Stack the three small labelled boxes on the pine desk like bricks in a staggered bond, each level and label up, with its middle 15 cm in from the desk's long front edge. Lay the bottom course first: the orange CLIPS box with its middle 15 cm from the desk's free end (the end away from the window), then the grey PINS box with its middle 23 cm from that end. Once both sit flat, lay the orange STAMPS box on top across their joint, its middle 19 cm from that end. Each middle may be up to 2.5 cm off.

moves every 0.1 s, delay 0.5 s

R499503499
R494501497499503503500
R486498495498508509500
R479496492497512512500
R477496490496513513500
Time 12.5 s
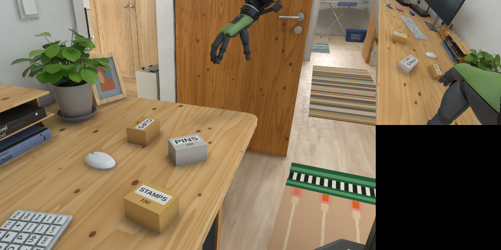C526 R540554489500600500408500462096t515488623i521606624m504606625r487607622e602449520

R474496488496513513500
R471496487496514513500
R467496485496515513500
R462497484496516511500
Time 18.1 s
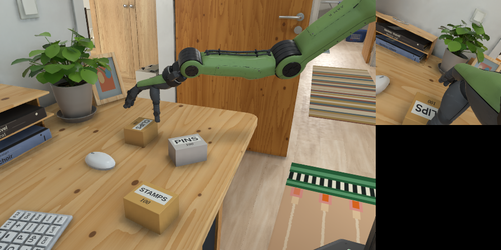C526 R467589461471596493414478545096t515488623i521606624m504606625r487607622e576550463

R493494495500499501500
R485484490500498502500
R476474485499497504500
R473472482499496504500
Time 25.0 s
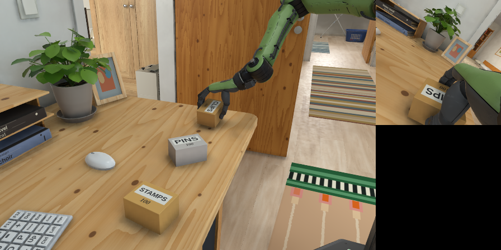C526 R524601490473596504412474540067t515506624i521588625m504587625r487587621e597512518

Rt499506500
Rt500505500i500497500m500499500r500499500
Rt500501500i500499500m500499500
R499502499t500499500i500501500m500501500r500501500
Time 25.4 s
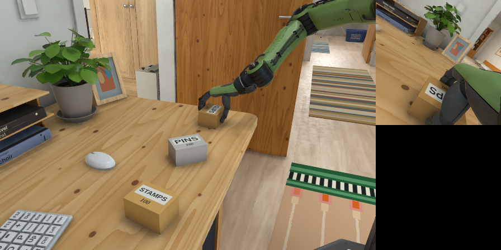C526 R525605491473596503412474539067t515506624i520589625m504588625r487588621e608528521

R499501499t500498500i500502500m500502500r500502500
R499499499t500497500i500503500m500503500r500504500
R499492499503502501500t500496500i500504500m500504500r500504500
R500484498505503502500t500489500i500511500m500511500r500512500
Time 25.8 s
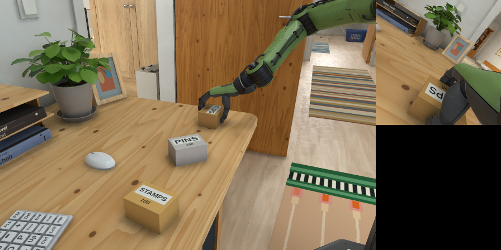C526 R525605491473596503412474539068t515505624i520589625m504588625r488588621e608528521

R500479495506505504500t500489500i500507501m500512500r500512500e488482499
R500479493506505504500r500508500e494494499
R501484491504504504500i500502500r500503500e502504499
R501489491e502506500
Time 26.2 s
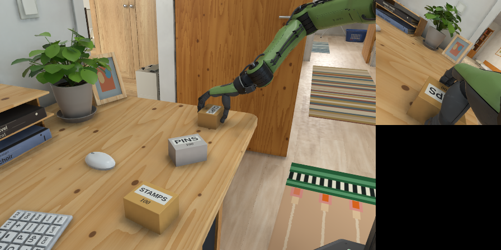C526 R524604491473596504412473539074t515502624i520592625m504591625r488591621e608527521

R501496493
hold
hold
hold
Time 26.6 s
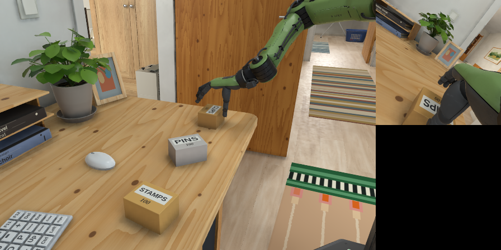C526 R524595490469594513416466542095t515491624i521600626m504603626r487603622e604522520

hold
hold
R501503499
hold
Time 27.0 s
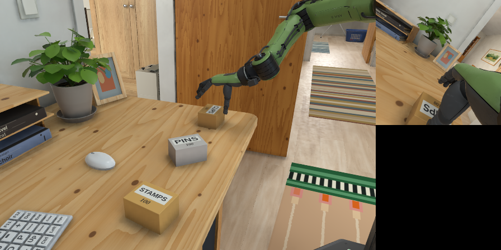C526 R524592488467593515417464543096t515491624i521603625m504603625r487604622e605524520

hold
hold
R501495499502501502500
R502488499503502503500e476463495
R501491498503501503500e476465494
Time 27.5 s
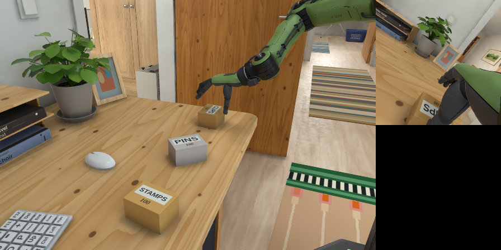C526 R524592488467593514417464543096t515491624i521603625m504603625r487604622e605524520

Re489485496
hold
hold
R501503500
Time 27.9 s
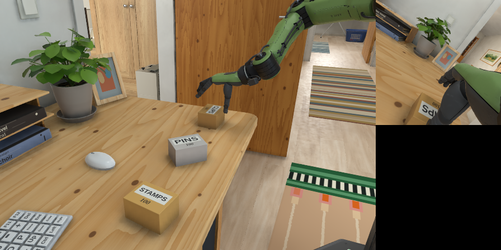C526 R524590488466593516418463543096t515491624i521603625m504603625r487604622e604522520

hold
Rt500499500i500502500
Rt500493497i500509496m500505498r500502499
Rt500484492i500518490m500512494r500509496
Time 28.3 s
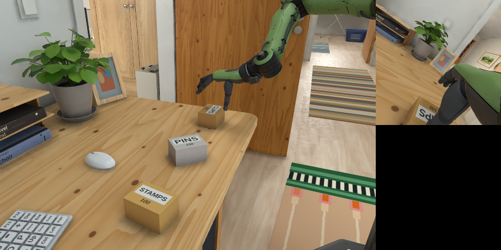C526 R524588488465592518419460543096t515491624i521603625m504603625r487604622e597513519

Rt502478487i500524484m500522487r500515492
Rt500481486m500521486r500523485
Rt503487490i501511490r500517488
Rt501494494i501505494m500507494r500511492
